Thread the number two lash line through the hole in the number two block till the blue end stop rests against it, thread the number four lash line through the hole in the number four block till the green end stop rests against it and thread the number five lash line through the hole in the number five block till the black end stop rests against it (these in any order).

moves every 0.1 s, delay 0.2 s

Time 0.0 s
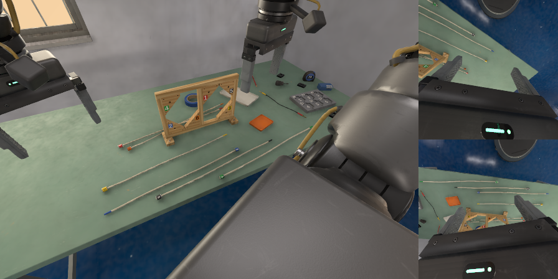C548 R530558348500600500428500431110e588484321 L432560306500600500428500431110e429475237 E455547

hold
R500497500 L500497500
R500490500e500491500 L500490500e500491500
R500482499e500482500 L500482500e500482500
R500476499e500476499 L500476499e500477499
R500474499e499476498 L500474499e501477499
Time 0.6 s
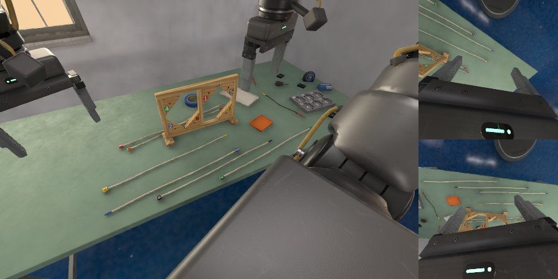C548 R530557348500600500428500431110e588485320 L432559306500600500428500431110e430476236 E455547

R500476500e499478499 L500476499e501478499
R500480500e500479501 L500480500e500479500
R500487500e501484504 L499488500e498482502
Le498491502
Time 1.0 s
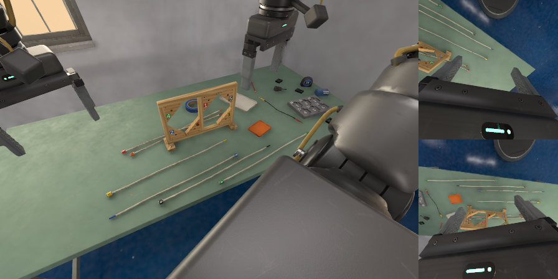C548 R530556348500600500428500431110e588484320 L432559306500600500428500431110e430475236 E455547

L500500500
hold
hold
hold
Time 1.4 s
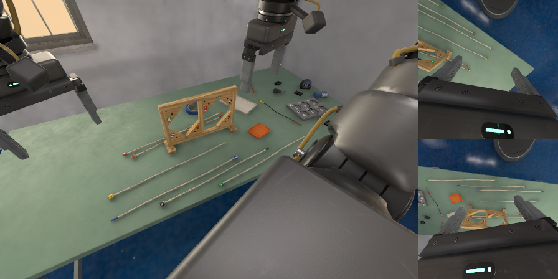C548 R531558348500600500428500431110e589484321 L432561306500600500428500431110e429475237 E455547

E505500
E526502
E558504
E591506
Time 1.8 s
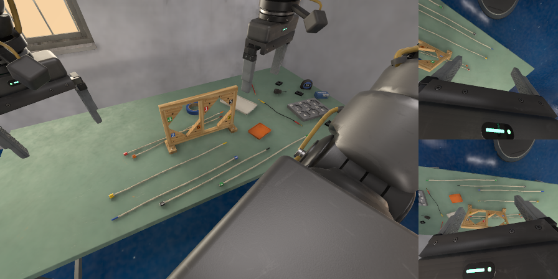C548 R532558348500600500427500431110e590484320 L433560307500600500427500431110e429475238 E456547

E616507
E625508
E616507
E590506
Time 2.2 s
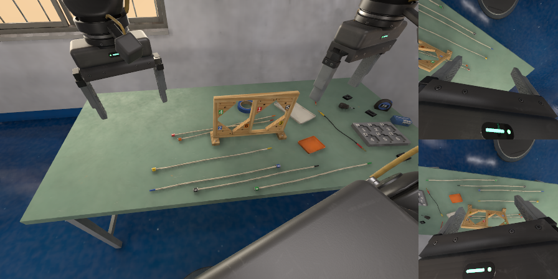C549 R574557326500600500407500464110e617484279 L468560326500600500407500464110e438474263 E478549

E554503
hold
hold
hold
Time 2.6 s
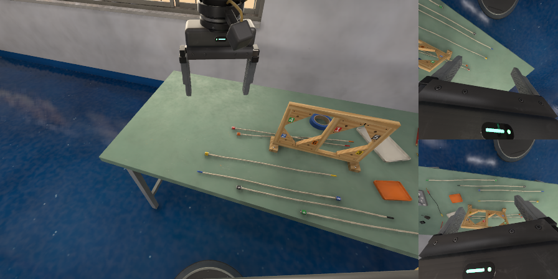C551 R605557292500600500400500500110e628483232 L505559330500600500400500500110e454474282 E499550

hold
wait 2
B501500499
B508500493
B519500482
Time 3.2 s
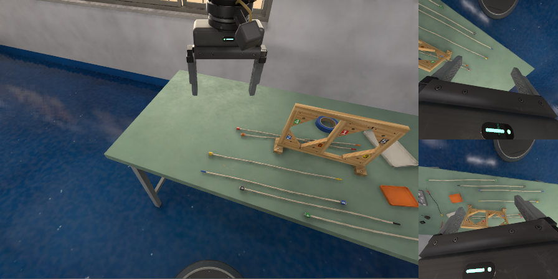C551 R606556290500600500400500502110e628483230 L507559330500600500400500502110e455474283 E500550

B532499470
L502502506 B544498460
R502502506 B553498453
R502502504 B560497448
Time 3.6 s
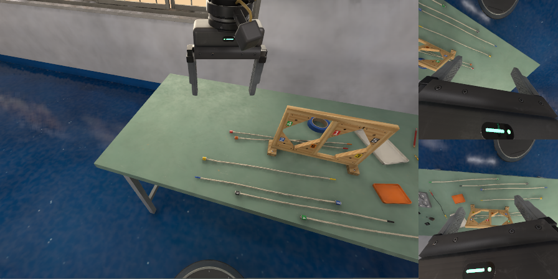C550 R606556290500600501400500502110e628483231 L507559330500600501400500502110e455474281 E500550

B562497444
B562497444
B560497446
B556497450
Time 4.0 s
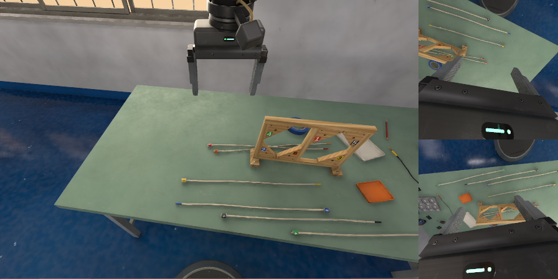C551 R606557290500600500400500502110e628483228 L507559330500600500400500502110e455474278 E500550

B547498458
B536499469
B524499479
B512500489
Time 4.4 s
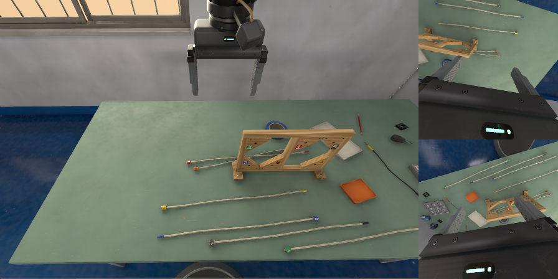C551 R606557290500600500400500502110e627483228 L507559330500600499400500502110e455474279 E500550

R498498495 L498497494
hold
L498499498
R500500501
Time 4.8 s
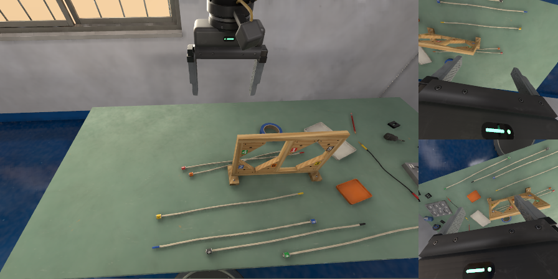C551 R606557290500600500400500502110e627483230 L507559330500600500400500502110e456474283 E500550

hold
hold
hold
hold
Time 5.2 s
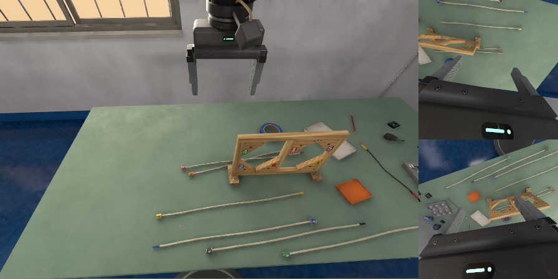C551 R606557290500600500400500502110e627483229 L507559330500600500400500502110e455474282 E500550

R499499499
hold
R500501501500499501500 L500501501
R500503500500498502500 L499502501500498498500
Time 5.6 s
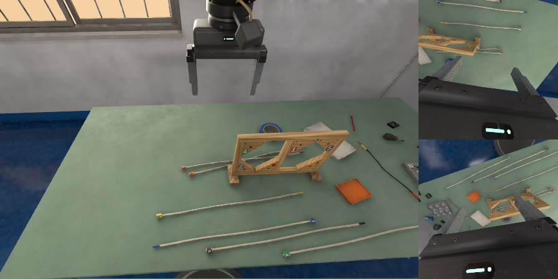C551 R606556290500600500400500502110e628483230 L507559330500600500400500502110e456474283 E500550

R500507498500496504485 L497504499500496496469
R499511497500492507500 L495505498499494493500
R498515496500488510460e517518495 L494507499499492491460
R497520496501485513460e521525494 L492510500498489488460
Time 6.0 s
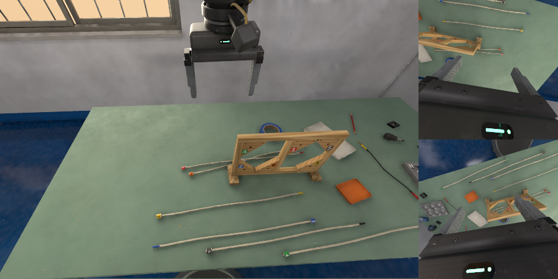C551 R606559290496600500400496497110e629485229 L506560330504600500400504498110e453474284 E500550

R497524495501482516460e527535496 L491511499498487486460
R496526495502480518500 L490510499498484485460
R494527494503479518500 L490508499497483484467
R491527494504479519460 L490507499496482484500
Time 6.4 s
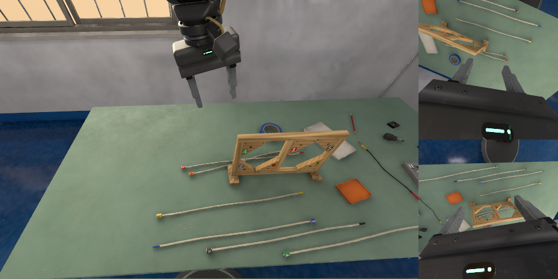C551 R605568288475597498407475473103e639497227 L503564329522598499404521481058e437476291 E500550

R488526495505480519460e516534500 L489505500496481486500
R485525496507480519465e512530500 L488504502495481487500
R483524496509480519500 L488503503494481487500
R481522497510481519500 L488502504494480487500
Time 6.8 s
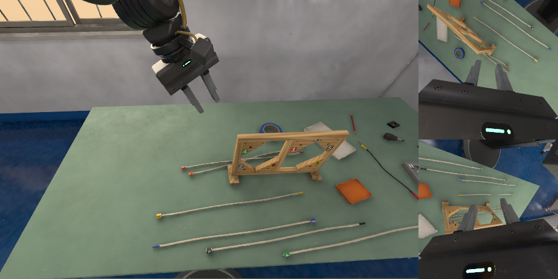C551 R601579286450586493430455445045e649515227 L498567329543590503420539454033e417481296 E500550

R479521497511481519500 L488502505494480488500
R477520497512482519500 L487502506493480489500e470514499
R475519497514483519500 L485502507492479489500e473513497
R473518498515484519500 L484503509491479490500
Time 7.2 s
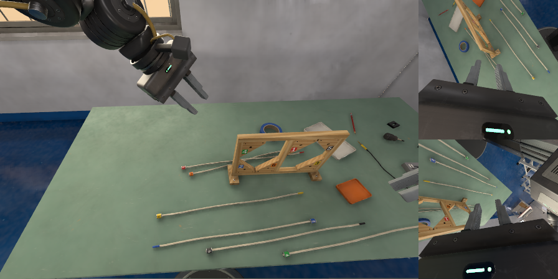C551 R592589285430570488464450421032e654530228 L493568332557582509446546430033e401489298 E500550

R471515498516485519500 L484504509491480491500
R469515498517486520500 L483504511491479491500
R469514498518487519500 L483504512490479492500
R467512498519488518500 L482505512490480492500e478520499
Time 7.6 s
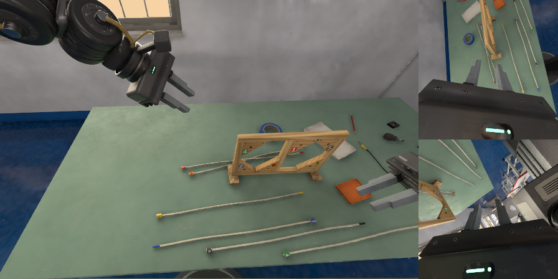C551 R580596284416551483497465406032e657540232 L487570335564575518477541412033e390495297 E500550

R466510498520489518500 L481506512490480492500e478521499
R464510497521490518500 L480507513489479493500
R463509497521491518500 L480507514488479494500
R462508496522492517500 L480509514488480494500
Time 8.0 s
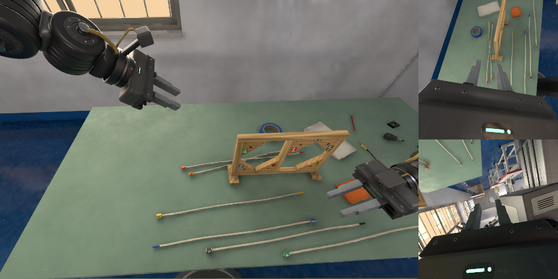C551 R566601283408533479521496402032e657553238 L479572341566571527510527404033e380502296 E500550

R462508496523493517500 L480510514488480494500
R461508496523494516500 L478510514488480494500
R460507495524494515500 L477511514488480495500e488515499
R459507494525495514500 L477512514488480495500e489516500
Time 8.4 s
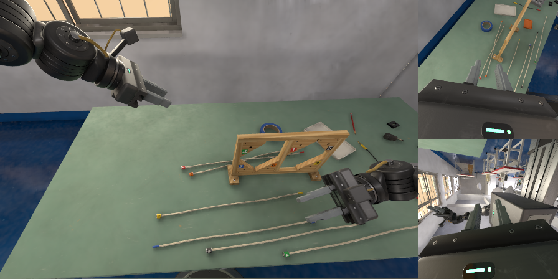C551 R549605282404516476528535410032e654571245 L470576347563571533540507409033e374507295 E500550

R458507495525496513500 L477512514487480495500
R459508495525496512500 L477513514487480496500
R459509494526497512500 L478513513487480496500
R459510494527497511500 L478514512487480496500
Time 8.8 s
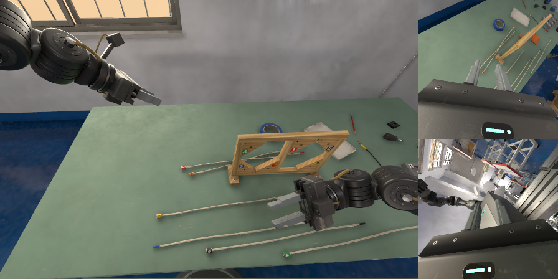C551 R529609280404505472523573436032e644594255 L460582354557573538567485428033e370514295 E500550

R459511493527497509500 L478514511487480496500
R459512493528497508500 L478514511487481497500
R459514493529498507500 L478514510487482497500
R462516494529498505500 L480512509488483497500
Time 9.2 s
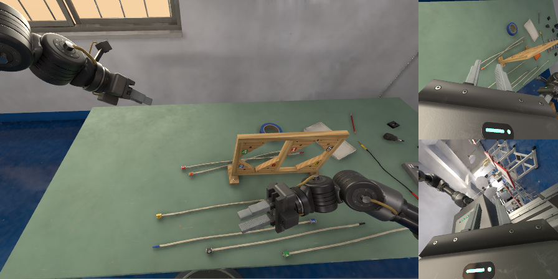C551 R513613277405503470514593467032e635606261 L451587359550577538582470451033e368516295 E500550

R463517494529497504500 L481512508489483498500e502500502
R464519494529496503500 L483511506490485498500e503501503
R466521495529496502500 L486509505491487498500e499508503
R468523496529496500500 L488507505493489499500e498511504
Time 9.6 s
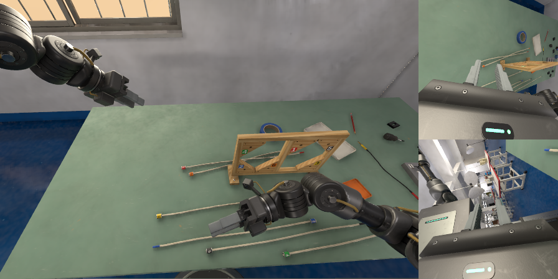C551 R497620275406510468507599509032e620618269 L443593363544582536590461480033e368518296 E500550

R469525497529496499500 L491506503495492499500
R472525499529495499500 L494504502497495499500
R475527499529494497500 L497502501498497500500
R478528500528494496500
